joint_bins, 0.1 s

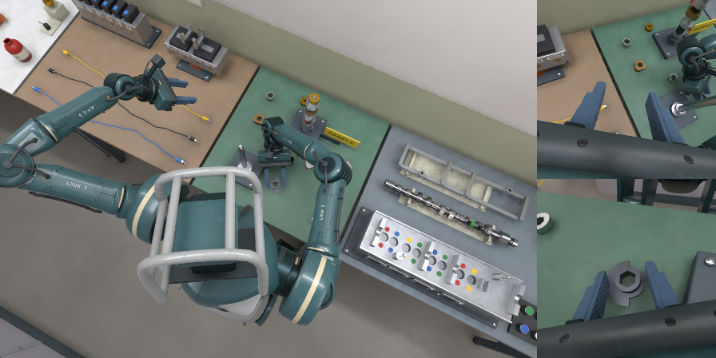R joints 89 -11 -125 62 -43 101 -147, 320 1 22, -68 -39 -62, -50 86 0, 46. L joints 24 134 -26 127 -25 33 -42, 388 334 288, 58 -39 -71, -56 -83 -1, 51. Torso joints 395. Base. Camera 35 -111 1162, 24 12 -96, 45 -89 0

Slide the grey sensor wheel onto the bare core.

128 128 128 128 128 128 128 58 128 128 128 128 128 128 128 117 128 128 128 128
